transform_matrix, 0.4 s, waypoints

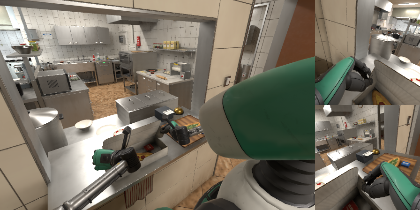R 515 -161 133, 70 24 -68, 44 -89 15, 0, tips 17 39 124, 25 54 127, 6 51 124, -10 43 56, -22 41 51. L 517 158 136, 70 -23 -68, -44 -88 -15, 0, tips 18 -42 124, 24 -60 126, 6 -52 124, -10 -43 56, -22 -42 51. Base. Camera -13 246 606, 74 -52 -42, -58 -82 0
right matrix: 0.565 0.439 0.699 0.515 0.398 -0.887 0.235 -0.161 0.723 0.145 -0.676 0.133; gripper: 0.000; thumb: 0.017 0.039 0.124; index: 0.025 0.054 0.127; middle: 0.006 0.051 0.124; ring: -0.010 0.043 0.056; little: -0.022 0.041 0.051
left matrix: 0.565 -0.441 0.697 0.517 -0.407 -0.884 -0.230 0.158 0.718 -0.153 -0.679 0.136; gripper: 0.000; thumb: 0.018 -0.042 0.124; index: 0.024 -0.060 0.126; middle: 0.006 -0.052 0.124; ring: -0.010 -0.043 0.056; little: -0.022 -0.042 0.051
base: 0.000 0.000 0.000

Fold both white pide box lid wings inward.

right matrix: 0.317 0.482 0.817 0.499 0.469 -0.828 0.306 -0.156 0.824 0.286 -0.488 0.093; thumb: 0.015 0.050 0.121; index: 0.022 0.044 0.124; middle: 0.006 0.049 0.123; little: -0.021 0.041 0.051
left matrix: 0.306 -0.487 0.818 0.496 -0.472 -0.824 -0.314 0.155 0.827 -0.290 -0.482 0.101; thumb: 0.014 -0.050 0.121; index: 0.023 -0.050 0.123; middle: 0.006 -0.050 0.123
base: 0.000 0.000 -0.001
